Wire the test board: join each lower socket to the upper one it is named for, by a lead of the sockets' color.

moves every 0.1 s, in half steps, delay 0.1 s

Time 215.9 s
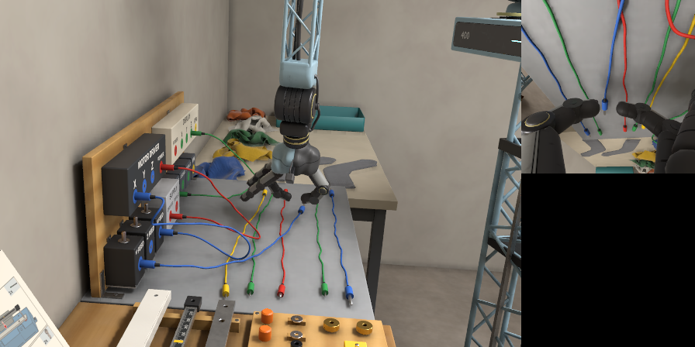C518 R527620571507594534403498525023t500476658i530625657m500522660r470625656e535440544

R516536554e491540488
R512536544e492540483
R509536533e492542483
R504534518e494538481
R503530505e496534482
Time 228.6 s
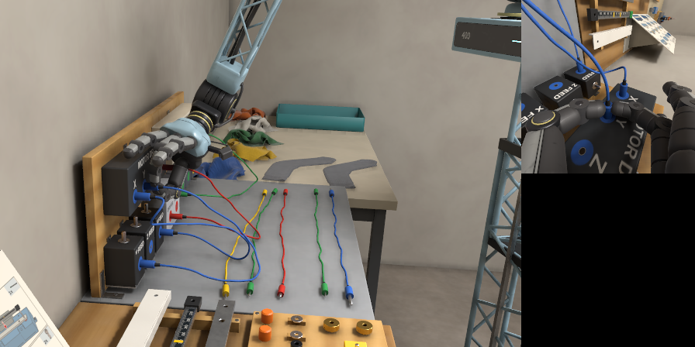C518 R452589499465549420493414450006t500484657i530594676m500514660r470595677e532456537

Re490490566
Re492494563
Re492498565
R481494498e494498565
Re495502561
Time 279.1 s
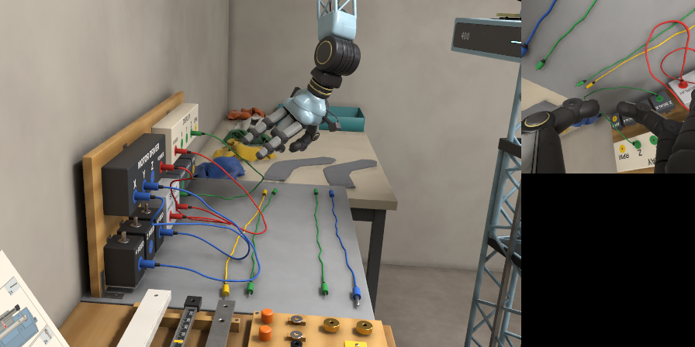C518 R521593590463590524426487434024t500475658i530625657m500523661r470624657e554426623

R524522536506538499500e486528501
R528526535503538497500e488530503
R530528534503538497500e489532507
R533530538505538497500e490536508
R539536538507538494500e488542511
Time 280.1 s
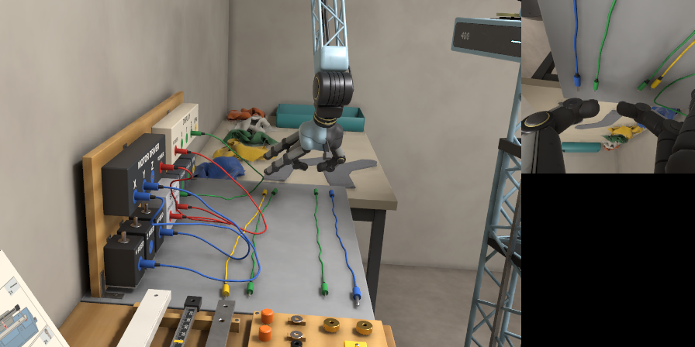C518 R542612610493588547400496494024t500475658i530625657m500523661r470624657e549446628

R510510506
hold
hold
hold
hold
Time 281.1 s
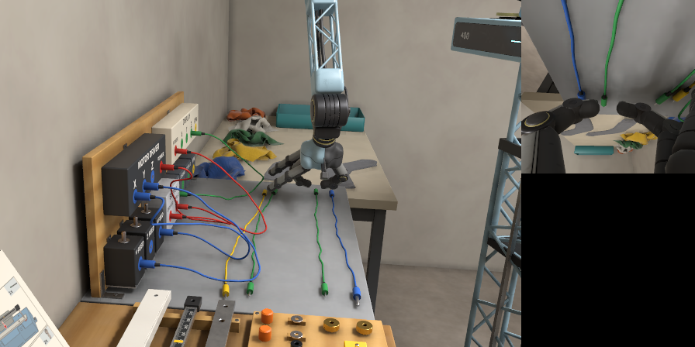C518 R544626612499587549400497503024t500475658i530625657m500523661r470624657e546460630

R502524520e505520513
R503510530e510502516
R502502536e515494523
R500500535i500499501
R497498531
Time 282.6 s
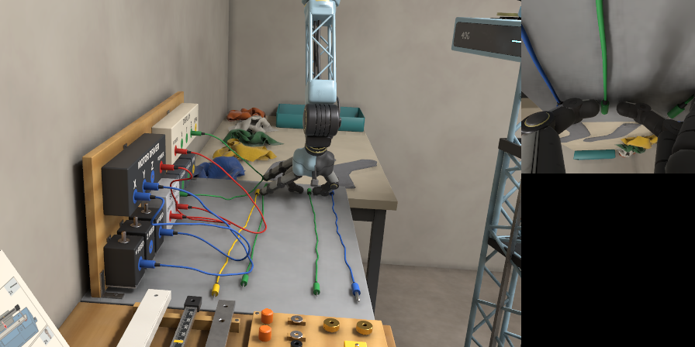C518 R540632621497588548400494506024t500475658i530627654m500523661r470624657e548466635

Ri500495505
hold
Rt500502500i500496504m500498499
Rt500505500i500497503m500494499
R500506498i500498502m500495500
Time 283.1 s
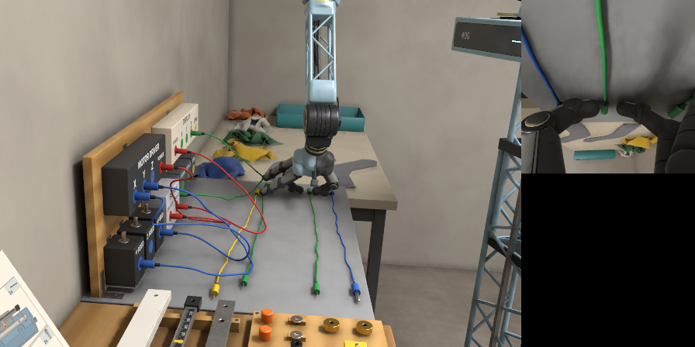C518 R539632621497588548400494506023t500476658i530627655m500522660r470624657e548467635

Rt500504500m500495500
Rt500503500m500495500
Rt500503500m500495500
Rt500503500m500495500
Rt500504500m500495500
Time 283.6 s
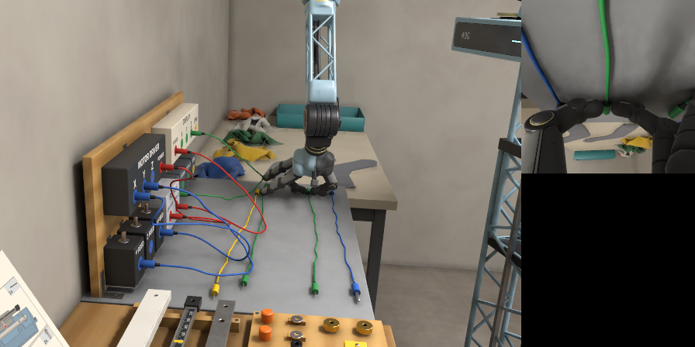C518 R540632621497588548400494506009t500481658i530627655m500514660r470624657e548467635

Rt500504500m500498500
Rt500503498i500497503m500495497r500499500
Ri500496504m500494497r500497502
Rt500503498i500495505r500496503
Ri500494505m500493497
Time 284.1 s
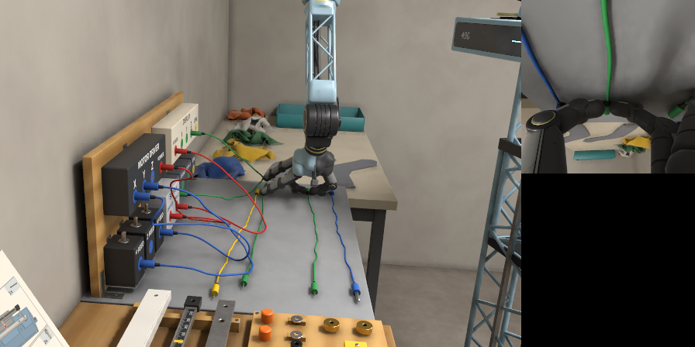C518 R539632621497588548400494506006t500483658i530627655m500512660r470622659e548467635

Rt500504498i500494505r500498502
R502506500i500494505m500492496r500497503
Rt500505497i500495505m500491495r500497503
Rt500506497m500490495r500496503
hold
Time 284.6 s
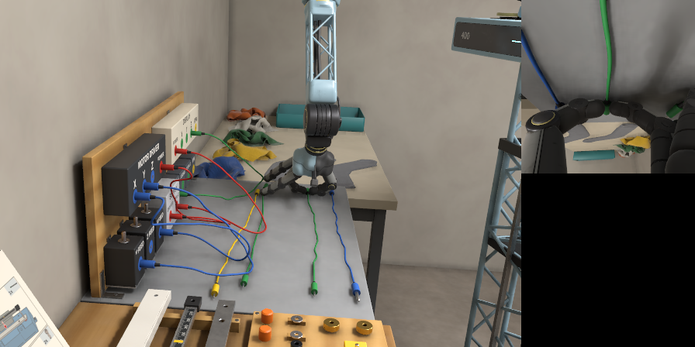C518 R539632621496588548400493505006t500483658i530625657m500512660r470618663e549466635

Rt500507496i500494505m500489494r500497502
R504504499
R503490497t500508496i500493506m500487493r500498502
R503474493
R503462493t500509495i500495504m500486492r500498502
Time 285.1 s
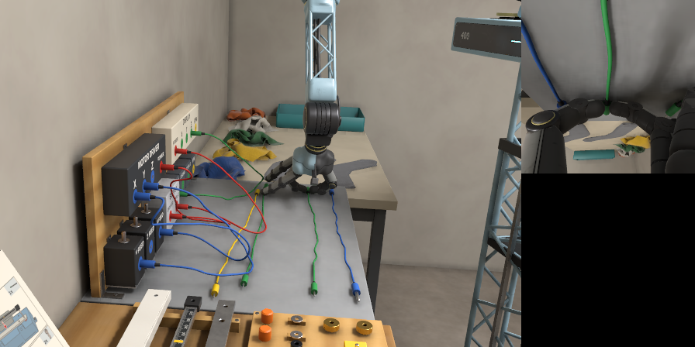C518 R539631621497588548400494505005t500483658i530620661m500512661r470614665e548465635

R503460493m500485491r500498501e503464493
R499474496t500510494i500501499m500484490
Ri500501499m500483490r500497502
Rt500511494i500499500r500493504
Ri500499501m500482489r500492505
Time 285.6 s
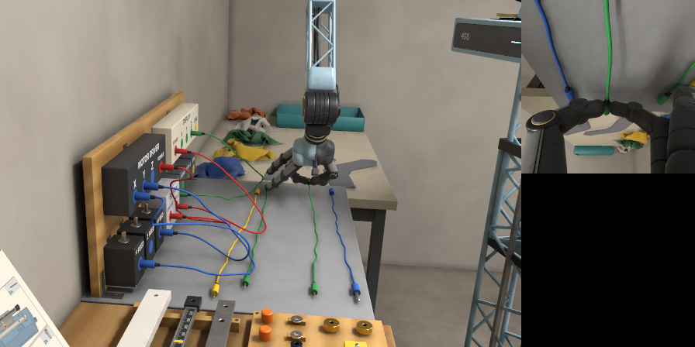C518 R539624620499587548400497505005t500483658i530611668m500511661r470611667e549459633

Rt500512493m500481488r500492505
R500494498500498500500i500501499r500492505
R497472486500488502500
R493448477499478506500
R487444470500470510500i500501499r500498501e506452490
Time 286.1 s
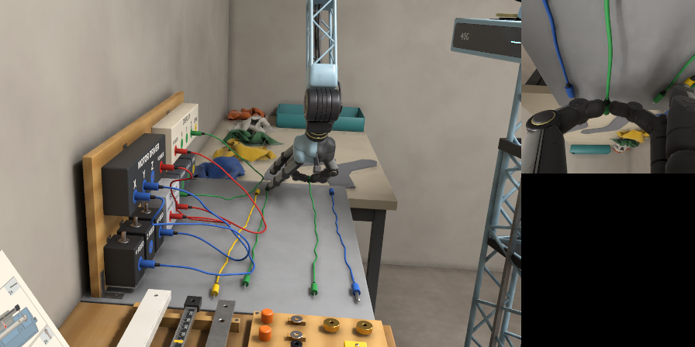C518 R539620618495587548400496499005t500483658i530606672m500511661r470599675e549456632

R481456469498466511500e507464494
R473472471498462511500t500513492m500479486e503476493
R470484474498462509500t500515491m500477485r500499500e501484496
R470492474498462509500i500506496m500476484e503496503
R468494475496464509500t500516490i500507495m500475483r500500499e506498507
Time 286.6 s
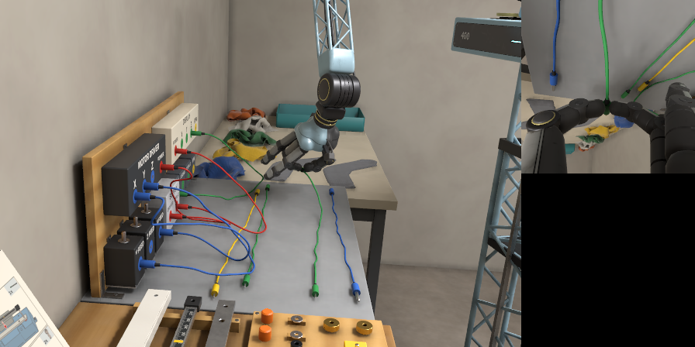C518 R532611610473587542407487467005t500483658i530603674m500511661r470597675e550447630

R468496475496464509500i500508495r500502499e509502514
R468498475496462509500t500517489i500508495m500474482r500504498e510500516
R468498475494462508500m500473481r500505498
R466496475494462508500t500518488i500504497m500473480
R466496475494462508500i500502498m500472480
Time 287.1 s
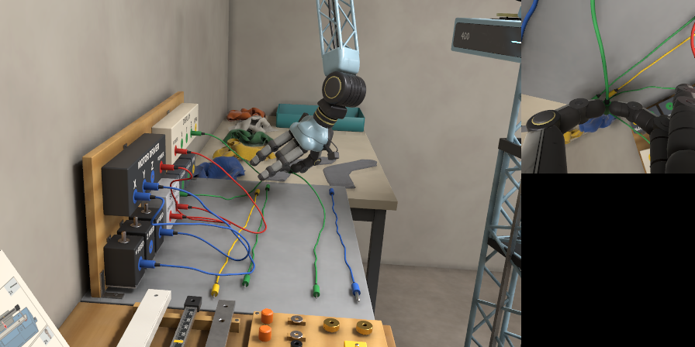C518 R523611602455586526424479438005t500483659i530610669m500511661r470602673e551446632

R466498477492462508500e522502532
R464498477491464506500t500519487m500471478e528502541
R462498478491464506500e527504539
R456498479489462507500t500520487i500505497m500470477r500499500e529504539
R451498482487462507500
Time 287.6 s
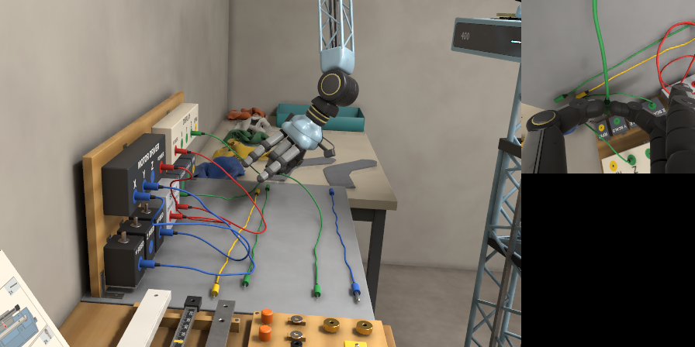C518 R513610595445584503451471418005t500483659i530606671m500511661r470603673e556446639

R446500488485464505500t500520486m500469476r500498501
R439502491485466505500
R430504499483470506500t500521485i500501499m500468474r500498501
R426506507483474506500e559566579
R426506517482480504500t500522484m500466473r500498501
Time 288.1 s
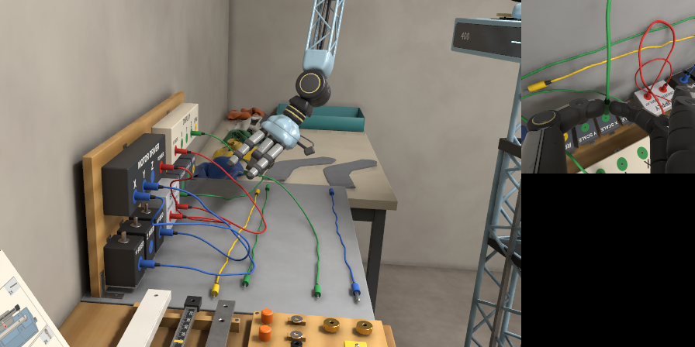C518 R497611592445580476479458412005t500484659i530608670m500511661r470600674e564451650

R426508519482484504500
R430520518482488504500
R436532517484490502500t500523483i500503498m500465471r500498501
R450544515488492501500t500524483m500464470
R464550512492494502500
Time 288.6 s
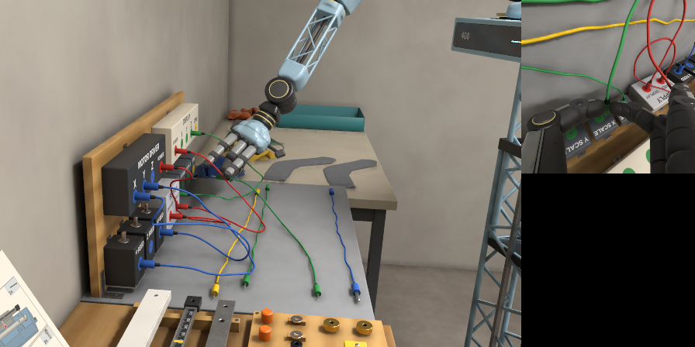C518 R479616596448574458491446416005t500484659i530606672m500511661r470598675e578474666

R481536506i500502498m500464471r500497501
Rt500521486i500501499m500468476r500496502
Rt500522484m500466473r500497501
Rt500520487i500502499m500469478r500496502
Rt500517489i500502499m500474482r500494502
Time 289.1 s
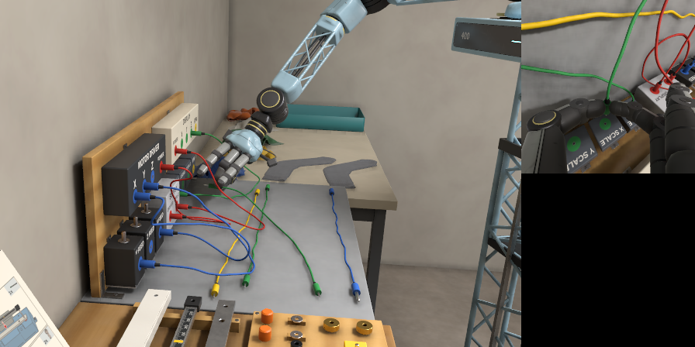C518 R476622597448573455493444417005t500484659i530603674m500512662r470594677e581488669

Rt500514492m500479487r500496502
Ri500502498m500478486r500499500
Ri500502498r500503499
R498500498
R484500500
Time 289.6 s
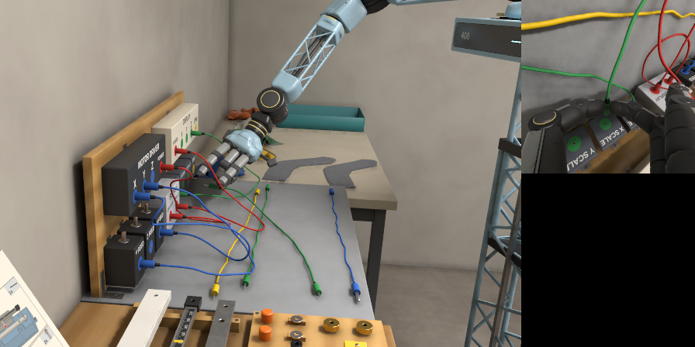C518 R476622597448573455493444417004t500484660i530602674m500511662r470591678e581488669

R467500501
R460500503t500514491i500507496r500502499
R460502503500500502500
R462500504
R464500504
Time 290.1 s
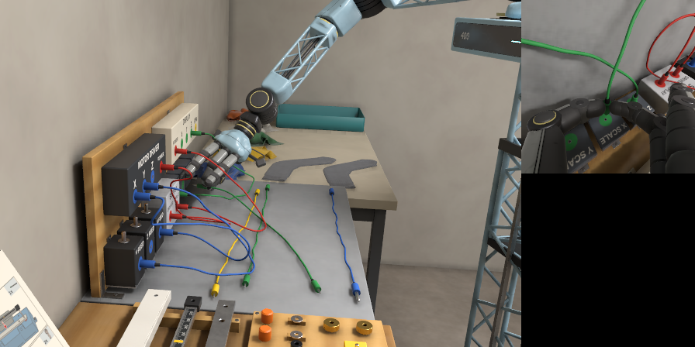C518 R467622597448573455494444417004t500484660i530605672m500511662r470594677e578491666

R471502500
R479504497t500516490m500475483
R483502498t500519487m500471479
R485502499t500521486m500468476
Rt500523483m500466472
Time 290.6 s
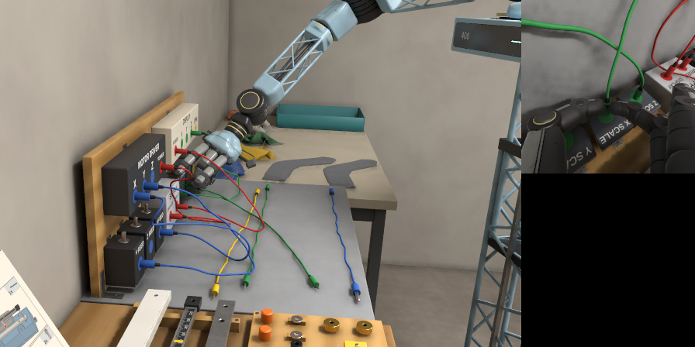C518 R461623597447572455494444417004t500484660i530607671m500511662r470594676e576495664

Rt500525482m500463469
R493496504t500526480m500462467
R493494504
hold
hold
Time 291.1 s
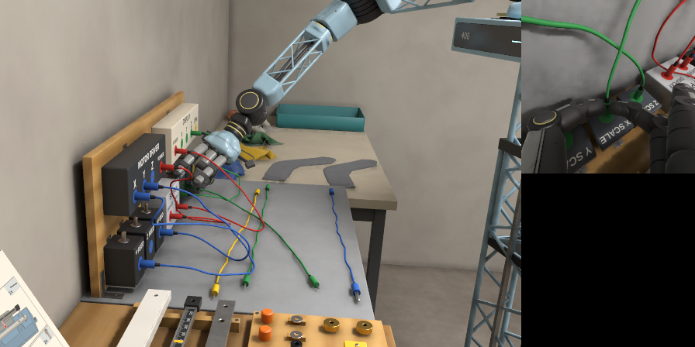C518 R461623597447572455494444417004t500484660i530607671m500511662r470594676e576496664

R493492506
R494490508
R494490508
R493492506
R493494504
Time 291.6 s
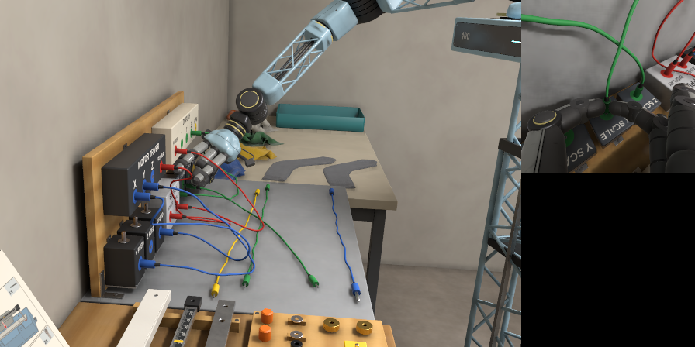C518 R461622598447572455494444417004t500484660i530607671m500511662r470594676e576495664

hold
hold
R490494502
R489494505
hold
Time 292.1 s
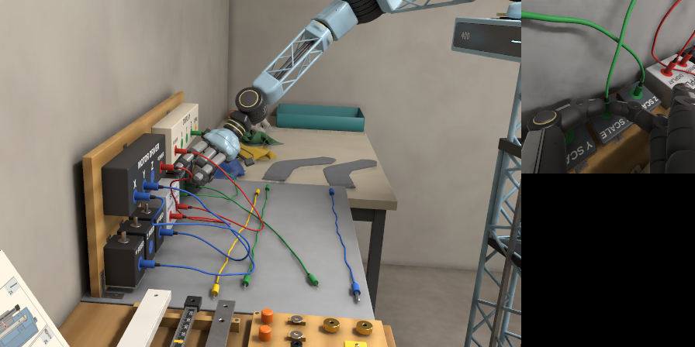C518 R460622598447572455494444418004t500484660i530607671m500511662r470594676e576495664

hold
hold
R498498500500500500500t500521485m500470478
R502500500t500508496m500488494
Rt500499500m500499500
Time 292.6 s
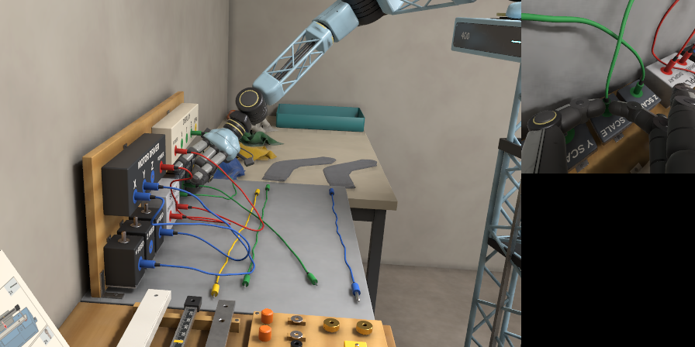C518 R460621599446571454494443418004t500484660i530607671m500511662r470594676e577496665

R504500499m500501500
R512502497500500498500t500499500
R519504494498500498500t500498500m500502500
R516510490493500497500t500496500m500504500
R506516488491500498500t500495499i500507495m500507499r500513494
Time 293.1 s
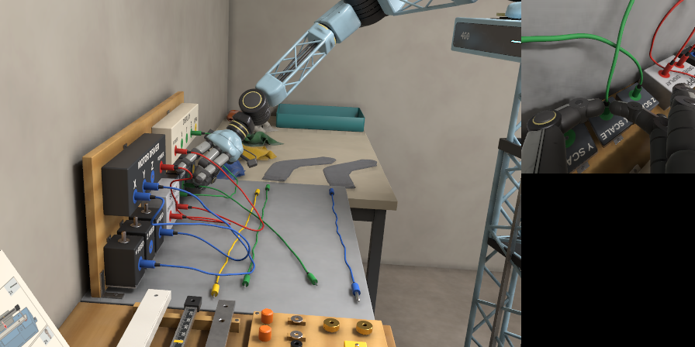C518 R462622598446570454494442419007t500482660i530607671m500512662r470594676e579497666

R500512492493500497500t500494498i500511492m500508499r500517491
Rt500497498i500508494m500506499r500517490
R500498500498500500500i500512490m500503499r500514490
Rt500500499i500509492r500514490
Ri500508493r500511491
